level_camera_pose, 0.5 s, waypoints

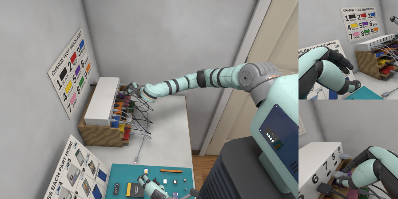R -131 682 734, -79 61 8, 9 -2 100, 4, tips 14 27 105, 13 50 105, 6 37 55. L 5 667 265, -16 69 70, 84 47 -26, 26, tips 13 -20 104, 18 -58 105, 4 -58 105. Base. Camera 875, 0 71 70, 100 0 0
R467670434421561508509498600004t500500500i500500500m500500500 L501667316484569570584547474026t500500500i500500500m500500500 B500500500

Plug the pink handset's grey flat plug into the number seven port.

R466670433420560507506496600000t500506499i501494498m499500501
